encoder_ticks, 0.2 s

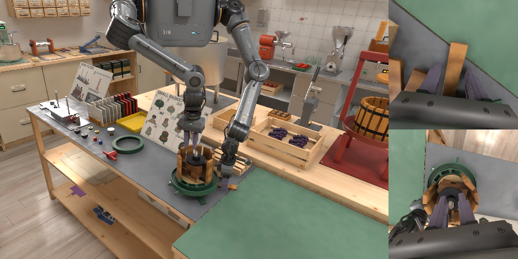R joints 83 7 -117 86 -61 -5 19, 440 -21 252, 1 0 -100, -51 -86 0, 24. L joints 47 15 -99 49 -47 -18 4, 433 158 20, 0 0 -100, 90 -43 0, 49. Torso joints 747. Base. Camera 1358 -256 817, -86 23 -46, 23 97 5
2996,2131,712,3022,1351,1993,2266,24,2580,2223,925,2603,1515,1846,2096,49,747,0,0,2048

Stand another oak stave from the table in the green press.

2996,2131,712,3021,1351,1993,2266,24,2579,2223,925,2601,1518,1846,2094,49,747,0,0,2048
